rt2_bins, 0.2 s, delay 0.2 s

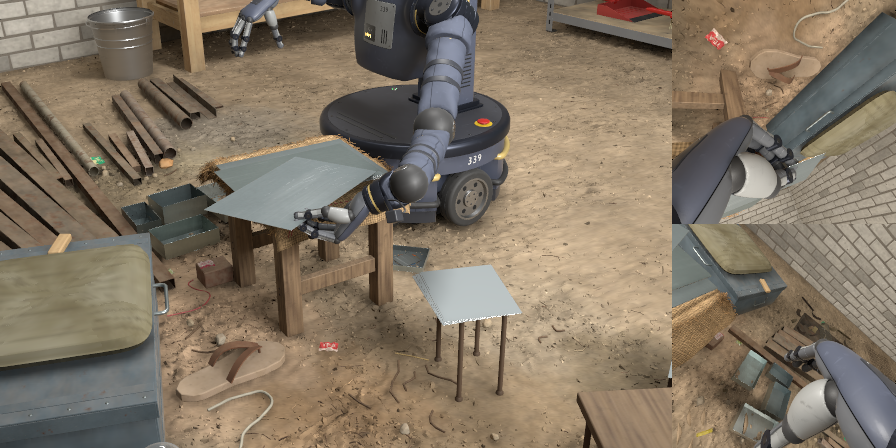R 420 -100 496, 0 0 -100, 100 0 0, 96, tips 15 -12 123, 21 106 124, 4 106 125, -13 107 122, -28 104 102. L 684 496 329, 79 -58 18, -11 16 98, 0, tips 16 -42 124, 24 -51 125, 5 -54 125, -13 -54 122, -27 -52 110. Camera 1438 1768 1061, -49 -75 -45, -83 56 -3

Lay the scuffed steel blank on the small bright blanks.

0 128 128 128 128 128 128 0 128 128 128 128 128 128 128 128 128 128 128 128 128 128 128 129 128 138 124 128 128 255 128 128 128 129 127 128 128 128 128 128 128 128 129 129 128
